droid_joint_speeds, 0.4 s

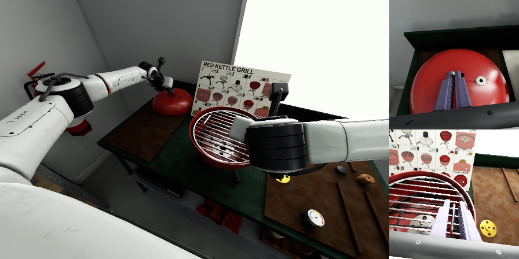R joints 104 19 -99 127 -127 100 117, 474 -63 201, 76 -11 -64, -16 -99 -3, 20. L joints 83 38 -92 46 -101 39 16, 780 400 96, 69 2 -72, 4 -100 0, 5. Torso joints 371. Base. Camera 146 27 501, 66 23 -72, 33 -94 0

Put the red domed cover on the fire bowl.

[0.20, 0.16, 0.22, 0.14, 0.30, -0.01, -0.19, 0.85, 0.00, 0.00, 0.00, 0.00, 0.00, 0.00, 0.00, 1.00, -0.001, 0.000, 0.000, 0.000]
